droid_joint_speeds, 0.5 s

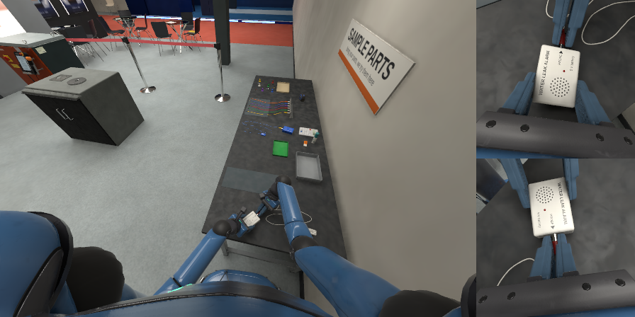R joints -6 20 64 29 -105 55, 457 -70 826, -40 42 -81, 72 69 1, 9. L joints -29 -16 102 15 -49 156, 400 -9 823, 44 -47 -76, -73 -69 0, 59. Torso joints 745. Base. Camera 108 9 1667, 65 7 -76, 11 -99 0

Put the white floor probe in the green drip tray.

[-0.01, -0.01, 0.03, -0.01, -0.01, 0.01, 0.63, 0.00, -0.01, 0.02, 0.00, -0.01, 0.00, 0.05, 0.000, 0.000, 0.000, 0.000]
